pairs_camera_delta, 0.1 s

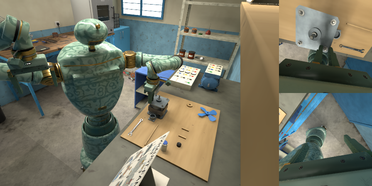R -402 -25 582, -3 83 56, -86 26 -44, 110. L 67 41 865, -3 83 56, -47 48 -74, 17. Base. Camera 633, 3 -83 -56

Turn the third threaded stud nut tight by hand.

R: position x=+0 y=+0 z=+0 | L: position x=+0 y=+0 z=+0 rotation rx=+1.0 ry=-24.5 rz=-16.4 | base forward=+0 left=+0 turn_left=+0.0
